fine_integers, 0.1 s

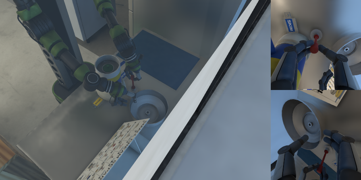R 683 -174 908, 44 25 -86, -75 -43 -50, 40, tips 0 -29 145, 12 28 146, -12 28 147. L 607 -39 907, 0 0 -100, 99 -15 0, 10, tips 0 13 144, 12 -14 146, -12 -15 146. Base. Camera 1004 -580 1844, -31 44 -85, 81 58 1
68317,-17425,90769,-23047,13304,-3589,3985,0,-2886,14511,1152,2814,14649,-1151,2804,14658,60710,-3851,90664,-23760,-20484,-5,998,0,1290,14364,1151,-1376,14594,-1152,-1460,14592,0,0,0

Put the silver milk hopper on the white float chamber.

68296,-17446,89946,-23047,13304,-3591,3986,0,-2889,14507,1152,2818,14644,-1151,2808,14653,60778,-3835,91271,-23766,-20490,-20,0,0,-1616,12659,1151,1125,13286,-1152,1067,13368,-5,-13,1
